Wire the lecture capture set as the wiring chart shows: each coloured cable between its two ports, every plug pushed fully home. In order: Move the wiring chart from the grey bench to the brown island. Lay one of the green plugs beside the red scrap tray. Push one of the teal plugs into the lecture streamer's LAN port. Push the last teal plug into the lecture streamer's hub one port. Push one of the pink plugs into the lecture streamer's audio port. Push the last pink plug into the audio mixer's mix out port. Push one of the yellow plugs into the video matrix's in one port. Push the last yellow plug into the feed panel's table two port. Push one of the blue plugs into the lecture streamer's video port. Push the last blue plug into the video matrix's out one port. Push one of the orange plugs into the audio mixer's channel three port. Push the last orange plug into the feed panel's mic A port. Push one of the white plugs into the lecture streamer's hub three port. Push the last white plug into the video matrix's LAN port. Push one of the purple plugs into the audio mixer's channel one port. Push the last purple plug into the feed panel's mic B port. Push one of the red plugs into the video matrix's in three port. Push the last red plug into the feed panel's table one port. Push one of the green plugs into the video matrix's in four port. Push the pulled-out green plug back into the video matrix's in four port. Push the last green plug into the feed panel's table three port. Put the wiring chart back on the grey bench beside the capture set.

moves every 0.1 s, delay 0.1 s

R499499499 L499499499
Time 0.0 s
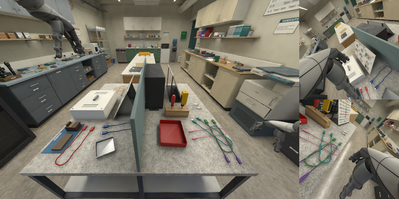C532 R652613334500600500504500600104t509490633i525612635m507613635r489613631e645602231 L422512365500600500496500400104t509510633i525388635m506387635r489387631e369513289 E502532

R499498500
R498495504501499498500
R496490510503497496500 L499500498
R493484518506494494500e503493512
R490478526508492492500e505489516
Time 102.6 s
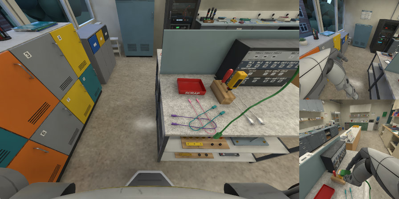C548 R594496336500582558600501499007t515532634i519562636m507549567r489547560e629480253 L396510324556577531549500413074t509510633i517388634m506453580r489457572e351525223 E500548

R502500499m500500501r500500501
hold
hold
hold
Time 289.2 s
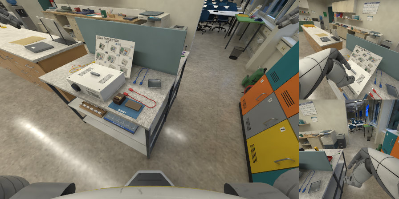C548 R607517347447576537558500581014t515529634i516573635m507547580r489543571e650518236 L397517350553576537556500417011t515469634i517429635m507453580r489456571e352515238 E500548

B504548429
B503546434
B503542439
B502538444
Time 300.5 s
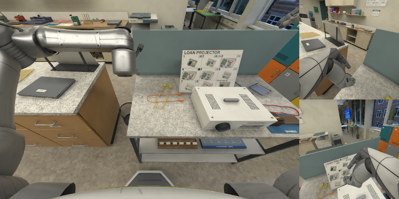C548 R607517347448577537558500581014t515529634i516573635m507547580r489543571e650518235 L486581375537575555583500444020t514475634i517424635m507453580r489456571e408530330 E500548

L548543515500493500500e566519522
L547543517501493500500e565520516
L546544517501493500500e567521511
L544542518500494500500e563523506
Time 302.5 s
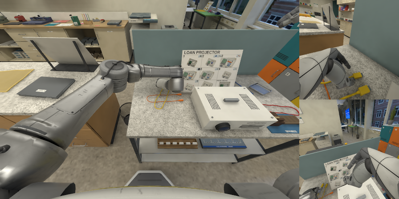C549 R607517347447577537558500581014t515529634i516573635m507547580r489543571e649518235 L531627406528575560591500459020t514475634i517424635m507453580r489456571e466557334 E500548

L504511513
L502512509
L501511505
L500509502
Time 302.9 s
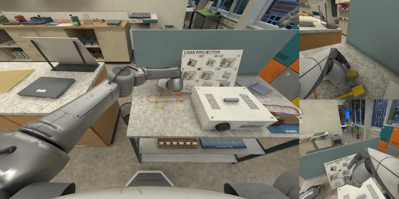C549 R607516347447577537558500581014t515529634i516573635m507547580r489543571e649518235 L533633412528575560591500458020t514475634i517424635m507453580r489456571e473563331 E500548

L499505500
L498503499t500499500i499501500
Lt501496500i500504500
hold
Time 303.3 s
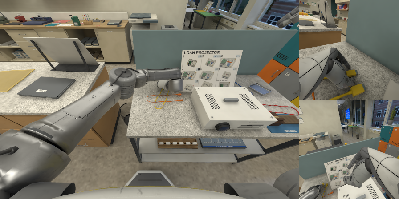C548 R607516347447576537558500581014t515529634i516573635m507547580r489543571e649518236 L534633412529574560591499458019t515474634i516425635m507453580r489456571e474564331 E500548

Li500504500
Li500504500
Lt501496500i500504500
Li500505500
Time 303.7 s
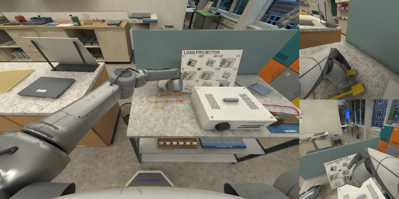C548 R607517347447576537558500581014t515529634i516573635m507547580r489543571e649518236 L534633412529574560590499457015t515473634i517430635m507453580r489456571e473564331 E500548

Li500505500
Lt501495500i500505500
Li500505500
Lt501494500i501505500
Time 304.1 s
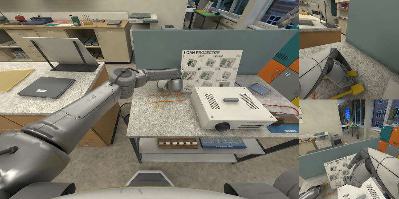C548 R607516347447576537558500581014t515529634i516573635m507547580r489543571e649518236 L534633412529574560590499457011t515472634i517436636m507453580r489456571e473564331 E500548

Lt501493500i501505500
Lt501496500i500501500
Lt501491498i501506498m500500499r500500499
Lt502485496i502513495m500500497r500500497
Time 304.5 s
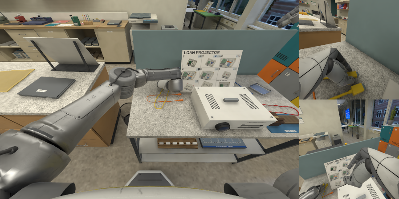C548 R607516347447576537558500581014t515529634i516573635m507547580r489543571e649518236 L534633412529574560590499457010t515472635i517438636m507453580r489456571e473563332 E500548

Lt502479494i503517493m500500496
Lt502480494i502515494r500500497
Lt502479494i502515494m500500497r500500497
Lt502479494m500500497r500500497
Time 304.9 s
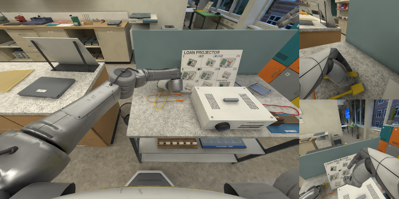C548 R607516347447576537558500581014t515529634i516573635m507547580r489543571e649518236 L534633412529574560590499457008t515471635i517440635m507453576r489456568e473564331 E500548

Lt502479494m500500497r500500497
Lt503479494m500500497r500499497
Lt503479494m500500497r500499497
Lt503479494m500500497r500499497
Lt503479494m500500497
Lt503479494m500499497r500499498
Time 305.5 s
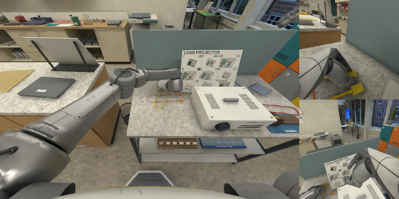C548 R607516347447576537558500581014t515529634i516573635m507547580r489543571e649518236 L534633412529574560590499457008t515471634i517440635m507452569r489455561e473564331 E500548

Lt503479494
Lt503479494m500499498r500498499
L497500500t503475492i503518492m500500499r500499500
L497486500t504465487i505527487
L497467500t504465487i506529486
L497446498t504465487i506530485
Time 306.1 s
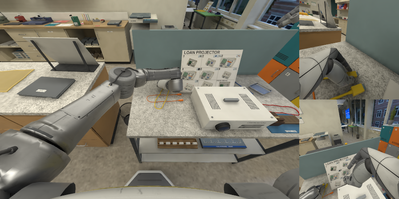C548 R607517347447576537558500581014t515529634i516573635m507547580r489543571e649518236 L533632412529575560590499457008t515470634i517440635m507452568r489453560e473562331 E500548

L496435496t504466487
L495429495t504466486i506531484
L494427494t504466486e485462504
L494427494t504467487e486461501
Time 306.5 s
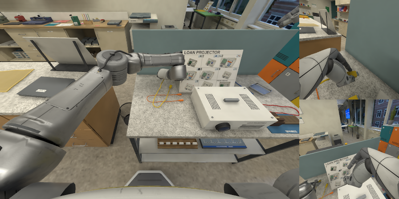C548 R607516347447576537558500581014t515529634i516573635m507547580r489543571e649518235 L532607411529574561591500458007t515469634i518439636m507452568r489453560e467546335 E500548

L492428493t504467487e487460499
L491427492t504467487
L491428491t504467487
L491427490t504467487
